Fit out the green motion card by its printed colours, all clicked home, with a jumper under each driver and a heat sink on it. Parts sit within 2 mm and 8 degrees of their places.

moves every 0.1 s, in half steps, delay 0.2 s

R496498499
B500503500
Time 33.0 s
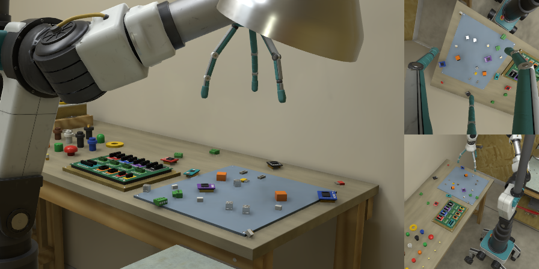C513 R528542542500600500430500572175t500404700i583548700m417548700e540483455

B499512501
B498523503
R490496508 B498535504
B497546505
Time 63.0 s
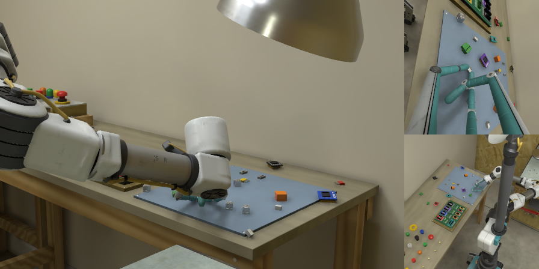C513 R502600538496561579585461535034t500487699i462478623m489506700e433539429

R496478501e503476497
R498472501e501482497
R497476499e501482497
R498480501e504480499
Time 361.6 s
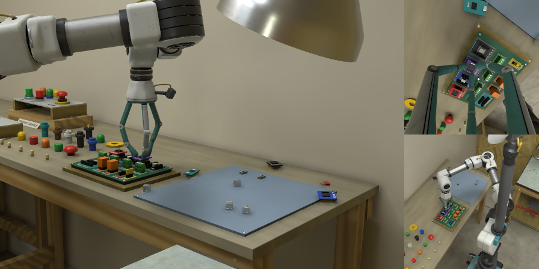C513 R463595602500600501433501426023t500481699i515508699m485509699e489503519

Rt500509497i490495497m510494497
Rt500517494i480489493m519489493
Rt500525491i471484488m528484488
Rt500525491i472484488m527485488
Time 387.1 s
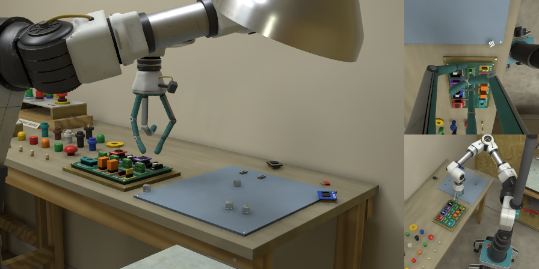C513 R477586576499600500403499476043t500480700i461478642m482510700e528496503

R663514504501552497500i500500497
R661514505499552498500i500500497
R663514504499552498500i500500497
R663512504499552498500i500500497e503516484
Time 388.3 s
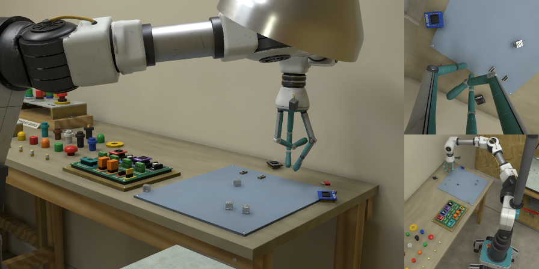C513 R566594578499600500426499567043t500480700i461478630m482510700e531508498

R553502500501518496500i500500497
R525500500501510497500i501500497
R508498499i501500497
Ri501500497
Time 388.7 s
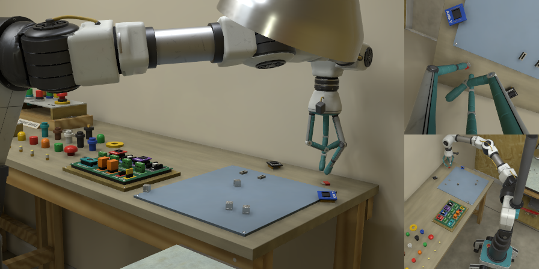C513 R581596578500600500438500578043t500480700i461478626m482510700e530511505

R497496499499500498500i500500497
R496496499
hold
hold
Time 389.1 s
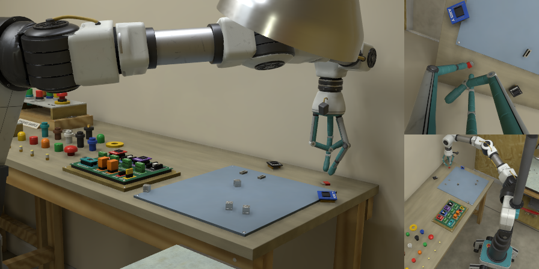C513 R582596579500600500439500579043t500480700i462478622m482510700e530511505

hold
hold
hold
R497494497
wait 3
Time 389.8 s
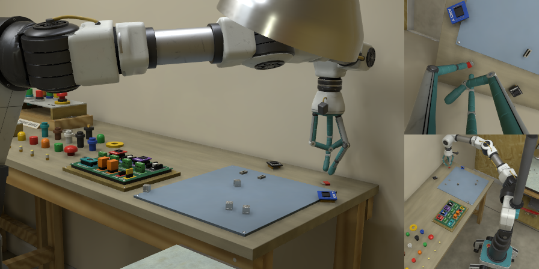C513 R582596579500600500439500579043t500480700i462478622m482510700e530510505

R496502495
R495508493
R495520493
R496526495
R497528497
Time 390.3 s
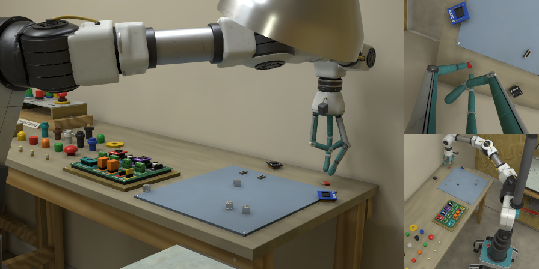C513 R582597578500600500439500579043t500480700i462478622m482510700e531511504

R497522497
R497514499
hold
hold
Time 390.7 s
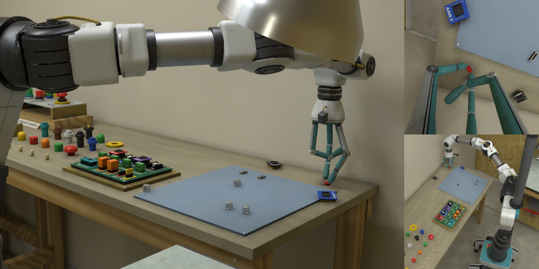C513 R582602578500600500439500579043t500480700i462478622m482510700e531513504

R495498498
hold
hold
R497496499
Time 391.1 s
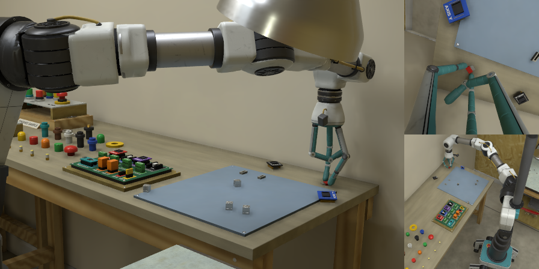C513 R582603578500600500439500579043t500480700i462478622m482510700e531513504

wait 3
Rt500504500m504498500
hold
Rt500504500m504498500
Rt500504500m505498500
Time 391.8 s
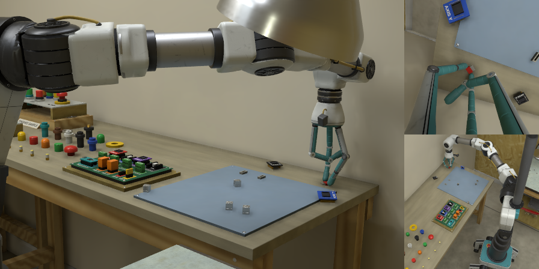C513 R582603578500600500439500579039t500484700i462478622m485508700e531513505

hold
Rt500503501m504497500
Rt500503501m505495499
Rt500504500m505494498
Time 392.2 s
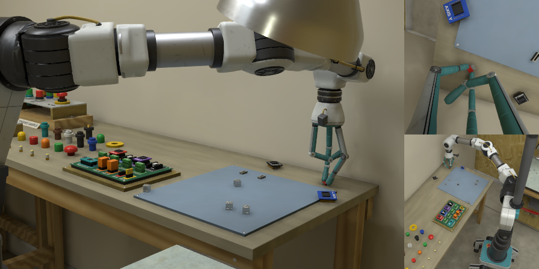C513 R582603578500600500439500579035t500486700i462478622m489508700e531513505

Rt500506498m505492497
Rt500507497
hold
Rt500502499m501498499
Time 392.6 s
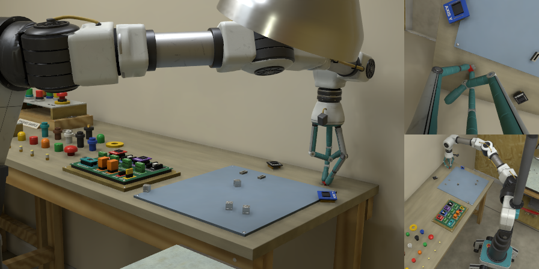C513 R582602578500600500439500579033t500488700i462478622m490507700e531513505

Rt500503499m502496499
Rt500504498m503494498
R497496497t500505498m504493498
R497494497t500506498m504492498
R497484499t500507498m503491498
R496476499
R496470499
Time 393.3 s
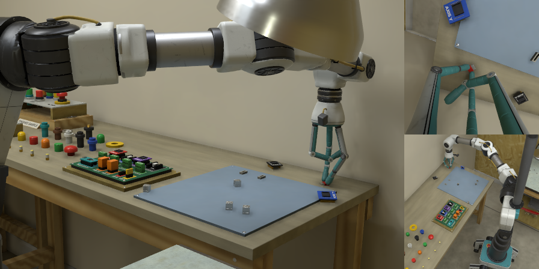C513 R582602577500600500439500579033t500488699i462478622m488507700e531513504

R495472498
R497478499
hold
hold
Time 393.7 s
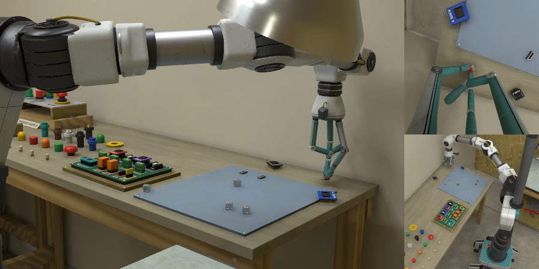C513 R582598577500600500439500579034t500489699i462478622m486506701e531511504

R496496499
hold
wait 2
R493496498500496500500
R491496499500488500500
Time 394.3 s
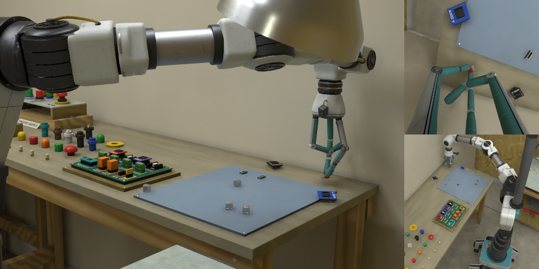C513 R582597578500600500439500579034t500489699i462478622m485506701e531511504

R482494502500468500500e500498506
R473494507500448500500e499496504
R464494511500424500500e501498502
R456494513500408500500
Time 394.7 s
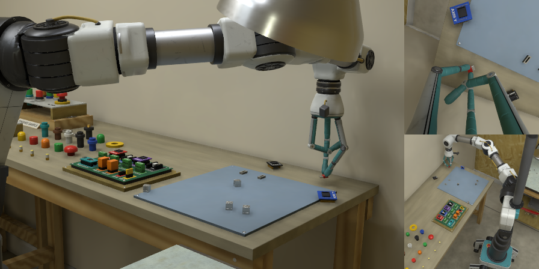C513 R580597578500600500426500568034t500489699i462478622m485506701e531510504

R452494515500398500500
R450492515501396502500
R450492515501396502500
R450494515500394500500
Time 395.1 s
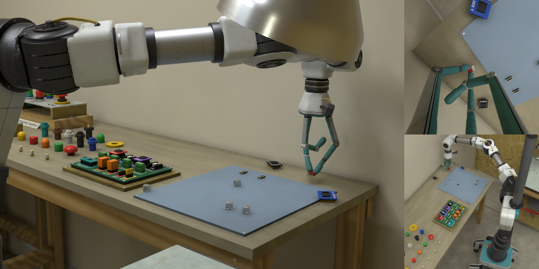C513 R572597581500600500401500514034t500489699i462478622m485506701e531510502

R450494515500394500500e499500504
R450494515500394500500e498496507
R450494515500394500500
R450494515500394500500
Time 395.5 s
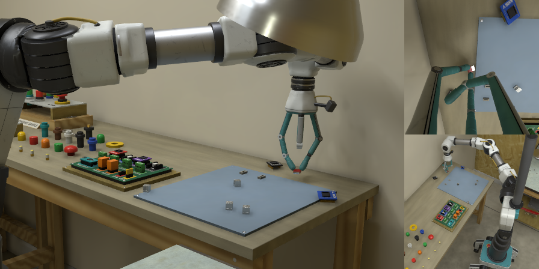C513 R564596584500600500413500451034t500489699i462478622m485506701e531509502

R450494515501394502500
R453494517501394502500
R453494517501394502500
R450494515500394500500e497496510
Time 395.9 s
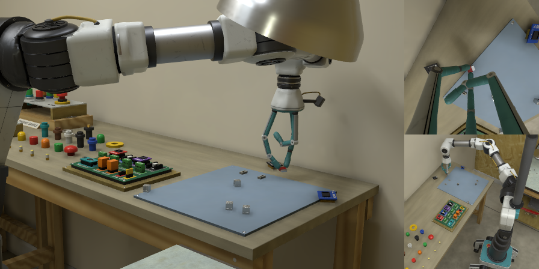C513 R556596587500600500461500408034t500489699i462478622m485506701e531509502

R450494515500394500500
R450492515500394500500
R450494515501394502500
R452494515501394502500
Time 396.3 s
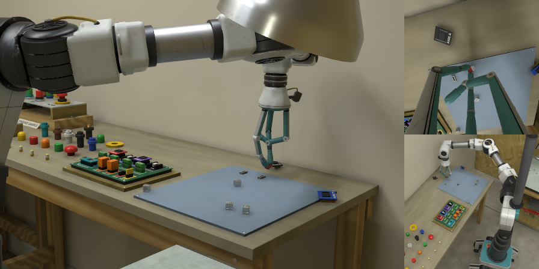C513 R547595591500600499525500403034t500489699i462478622m485506701e530508504

R450494515503394501500
R450494515502394499500
R452494515500398500500e496500514
R459494515500406500500e496498518
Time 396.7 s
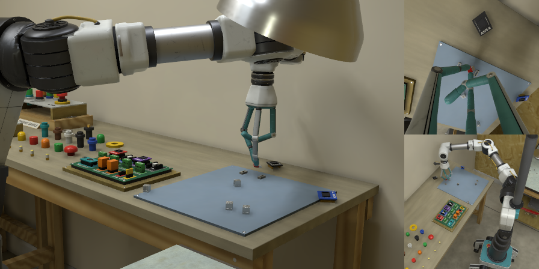C513 R539594594500600500579500439034t500489699i462478622m485506701e530509505

R466494512500424500500
R471496508501442502500
R480498505501462502500
R488500502500478500500
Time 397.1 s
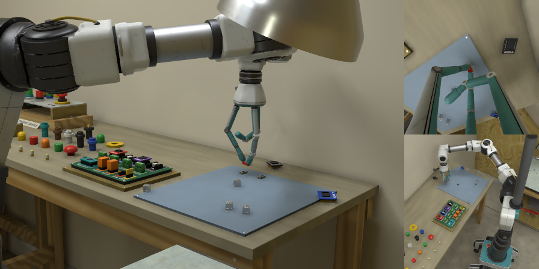C513 R533594596500600500599500485034t500489699i462478622m485506701e530508508

R494504500
R496506499
hold
hold
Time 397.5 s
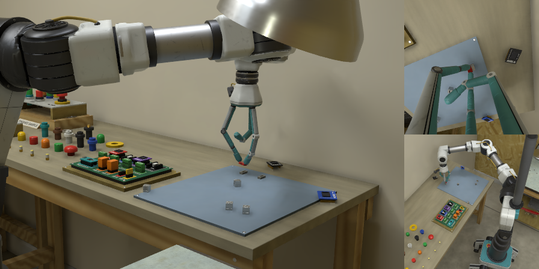C513 R532595597500600500600500495034t500489699i462478622m485506701e530509508

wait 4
R497498499
R499498498
hold
hold
hold
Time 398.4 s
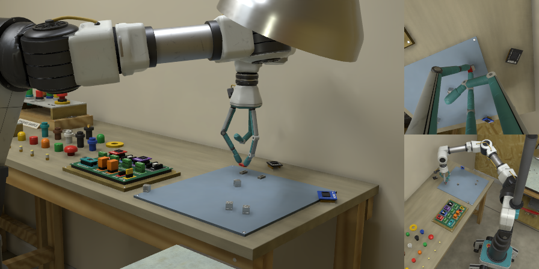C513 R532595597500600500600500494034t500489699i462478622m485506701e530509508

R497502499
R497506499
R497512499
R496514499
R496512499
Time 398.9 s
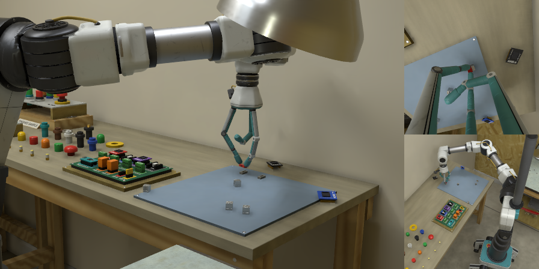C513 R532597596500600500600500494034t500489699i462478622m485506701e530509508

hold
R498502501
hold
hold
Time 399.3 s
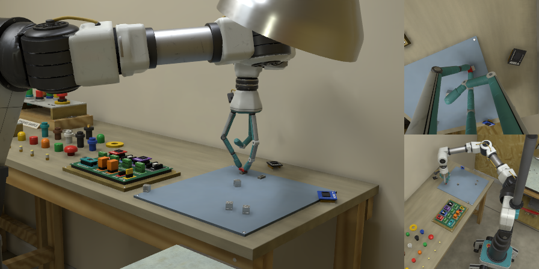C513 R532599596500600500600500494034t500489699i462478622m485505701e530510509

R497498499
hold
Rt500497499m495503500
Rm496502500
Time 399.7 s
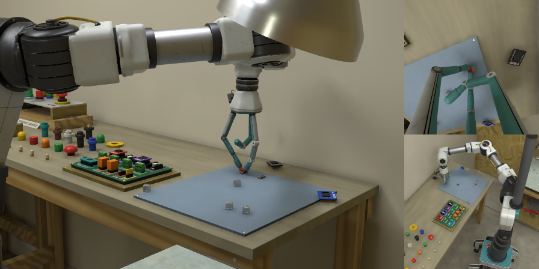C513 R532599597500600500600500494034t500489699i462478622m485505701e530510509

Rt500497499m496503500
Rt500495500m498503499
Rt500493501m499503499
Rt500493501
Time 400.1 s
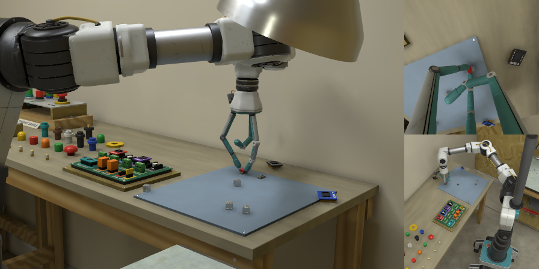C513 R532599597500600500600500494039t500486698i462478622m481508701e530510509

Rt500496501m500502500
hold
hold
hold
